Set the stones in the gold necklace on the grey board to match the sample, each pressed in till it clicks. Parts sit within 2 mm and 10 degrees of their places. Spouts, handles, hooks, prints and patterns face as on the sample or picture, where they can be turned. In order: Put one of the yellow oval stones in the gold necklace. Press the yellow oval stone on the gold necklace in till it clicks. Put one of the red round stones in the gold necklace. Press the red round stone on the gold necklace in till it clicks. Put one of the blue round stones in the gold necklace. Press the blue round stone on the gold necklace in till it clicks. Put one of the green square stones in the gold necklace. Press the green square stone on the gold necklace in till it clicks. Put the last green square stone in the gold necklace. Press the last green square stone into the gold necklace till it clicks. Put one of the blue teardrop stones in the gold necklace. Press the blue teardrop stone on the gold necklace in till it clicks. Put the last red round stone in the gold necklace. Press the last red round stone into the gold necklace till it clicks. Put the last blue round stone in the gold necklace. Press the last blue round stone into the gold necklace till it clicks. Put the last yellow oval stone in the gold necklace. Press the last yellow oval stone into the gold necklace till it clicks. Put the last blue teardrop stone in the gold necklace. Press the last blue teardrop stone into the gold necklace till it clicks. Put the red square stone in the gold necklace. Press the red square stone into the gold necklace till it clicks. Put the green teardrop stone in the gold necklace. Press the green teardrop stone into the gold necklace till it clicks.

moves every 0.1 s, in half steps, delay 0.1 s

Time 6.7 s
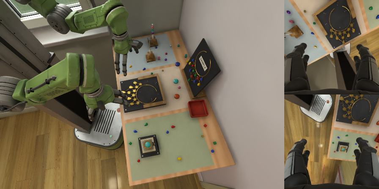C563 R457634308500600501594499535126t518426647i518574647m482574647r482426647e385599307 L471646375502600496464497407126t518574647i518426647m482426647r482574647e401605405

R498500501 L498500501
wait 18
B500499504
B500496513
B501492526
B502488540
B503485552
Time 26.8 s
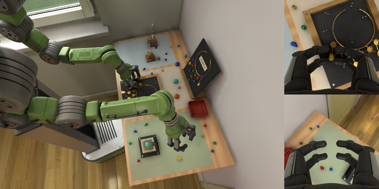C563 R534670281543582462434500425022t518481631i518519630m482519630r482481630e430618298 L476693372543590491481500402013t518515631i518486631m482486630r482514631e373638388

L497486499
L497486499
L500490500
L500494500
hold
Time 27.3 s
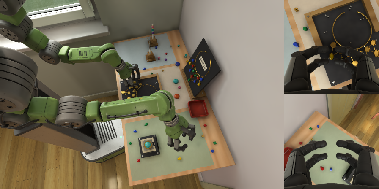C563 R534670281543582462434500425022t518481631i518519630m482519630r482481630e430618298 L476690372543590491481500402014t518515631i518485631m482486630r482515631e373638388

L497498499
hold
L498498501501500497500t500496500i500503500m500503500r500497500
L506498498500496493500t500494500i500505500m500505500r500495500
L515498497498490487500r500495500
L511496498496488483500t500496500i500505500m500505500r500495500
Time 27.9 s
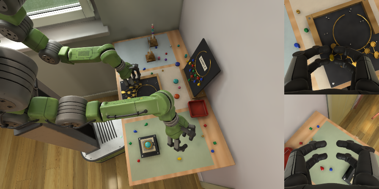C563 R534670281543582462434500425022t518481631i518519630m482519630r482481630e430618298 L478690372546588492483500402006t518511631i518488631m482489630r482512631e373638388

L501496502497490485500t500496500i500505500m500505500r500495500
L497502502499494491500t500496500i500505500m500505500r500495500
L498504501499496496500t500496500i500504500m500504500r500496500
L498504501501494497500t500497497i500506496m500506496r500493496
L498502501502490499500t500498498i500505498m500504498r500495498
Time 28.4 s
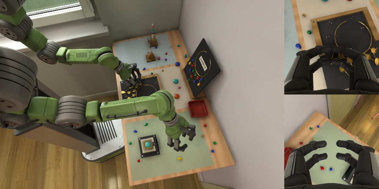C563 R534670281543582462434500425022t518481631i518519630m482519630r482481630e430618298 L479690372554584494490500401000t518506632i518493631m482494631r482506631e369639389

L498504501500488500500t500498498i500505498m500504498
L498504501500490500500r500496498
L497508499i500504498
L497514499500498500500r500497498
L496520501i500503498m500503499
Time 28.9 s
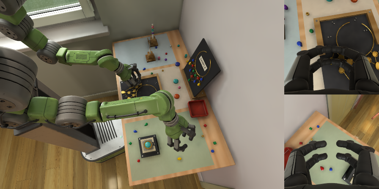C563 R534670281543582462434500425022t518481631i518519630m482519630r482481630e430618298 L479690372555584499497500400000t518506631i518494631m482494630r482506630e370639390

L496524501
L496522501t500498499r500497500
Lm500503500
Li500503498r500498501
hold
Lt500499498m500503501
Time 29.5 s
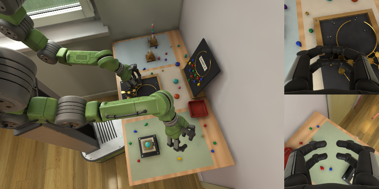C563 R533670281543582462434500425022t518481631i518519630m482519630r482481630e430618298 L479691372555584499497500400000t518506631i518494631m482493628r482506628e370639389

L494520502
L494518502i500502498m500502501r500499501
L494504502
L498488504
L514478510500498500500t500502500i500498500m500498501r500503501
L534472518499494498500t500508501i500492501m500492501r500509501
L557476531499488498500t500511502i500488501m500488501r500512501
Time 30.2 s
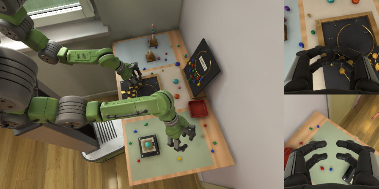C563 R534670281543582462434500425022t518481631i518519630m482519630r482481630e430618298 L481688373554584499498500400000t518508630i518493630m482492630r482508630e371639389

L577480542501482497500t500509501
L587486550501478497500
L588490556502476499500t500501499m500498500
L586492563502472499500
L583490567501470497500
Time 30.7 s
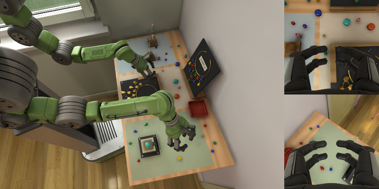C563 R534670281543582462434500425022t518481631i518519630m482519630r482481630e430618298 L503685386554584509516500401020t518518631i518482631m482481631r482519631e389639387

L580492569501468497500m500501500r500499500
L577494571502466496500i500501500
L568498572502464496500t500499500
L559498574501462497500
L546500575501462497500
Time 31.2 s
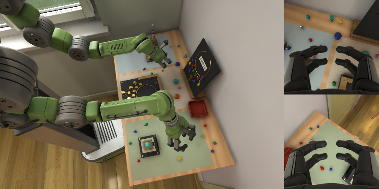C563 R534670281543582462434500425022t518481631i518519630m482519630r482481630e430618298 L523684405551582526545500411019t518518631i518482631m482482631r482518631e412634388

L535502573503462498500
L521504570503462498500
L508506569503462498500
L494512562502466499500
L486514551501472497500
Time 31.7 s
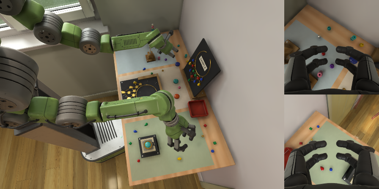C563 R534670281543582462434500425022t518481631i518519630m482519630r482481630e430618298 L530685425540581543573500432019t518517630i518483631m482482631r482518631e427627391

L483518536502482499500
L485520520502492499500
L491510508502496499500
hold
hold
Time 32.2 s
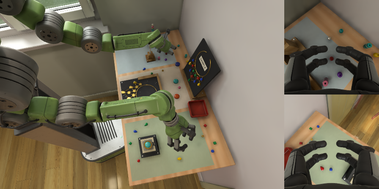C563 R534670281543582462434500425022t518481631i518519630m482519630r482481630e430618298 L527689432535581548581500441019t518517630i518483631m482482631r482518631e429627393

hold
L499512498
L498524497
L496526498
L497522499t500498500i500503500m500503500r500497500
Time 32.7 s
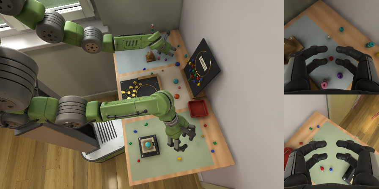C563 R534670281543582462434500425022t518481631i518519630m482519630r482481630e430618298 L527693431535581548581500441019t518517630i518483631m482482631r482518631e429627393

L498516501t500496500i500505500m500505500r500495500
L497512499t500496500i500505500m500505500r500495500
Lt500496500i500505500m500505500r500495500
Lt500497500i500505500m500505500r500495500
Lt500497500i500505500m500505500r500495500
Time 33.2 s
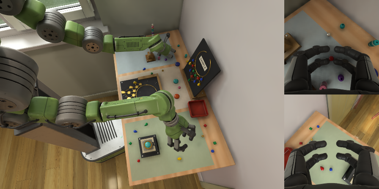C563 R534670281543582462434500425022t518481631i518519630m482519630r482481630e430618298 L527696431535581548581500441008t518512631i518488631m482488631r482512631e430627393

Lt500497500i500506500m500500499r500500499
Lt500496500i500505499m500500499r500500499
Lt500496500
L498500501t500496500i500502500
Lt500500499i500502499m500502499r500498499
Lt500500499i500504498m500503499r500497499
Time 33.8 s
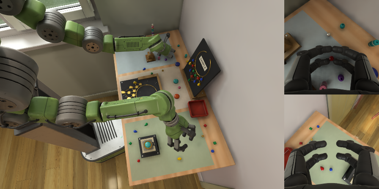C563 R534670281543582462434500425022t518481631i518519630m482519630r482481630e430618298 L527696431535581548581500441000t518507631i518494631m482488630r482512630e430627393

Lt500499498i500505497m500504498r500496498
L497496499
L497484495
L497466485500502500500
L492456460500506500500
L486454432500508500500
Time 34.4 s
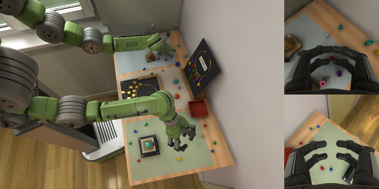C563 R534670281543582462434500425022t518481631i518519630m482519630r482481630e430618298 L527692429536581547580500440000t518508630i518495630m482488630r482512630e429627392

L476462415500510500500
L469470407500512500500
L464478406500514500500
L458484408500514500500
L449490409500514500500i500503498
